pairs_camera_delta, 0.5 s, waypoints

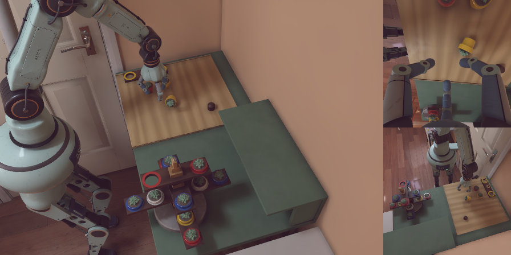R -140 -142 1442, 4 65 76, 99 7 -12, 56, tips 0 -36 146, 31 18 146, -31 18 146. Base. Camera 1130, -4 -65 -76

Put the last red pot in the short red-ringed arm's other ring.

position x=-55 y=-70 z=+124 rotation rx=+0.7 ry=-0.5 rz=-0.6 grip=+1 thumb thumb_x=+0 thumb_y=+0 thumb_z=+0 index index_x=+0 index_y=+0 index_z=+0 middle middle_x=+0 middle_y=+0 middle_z=+0
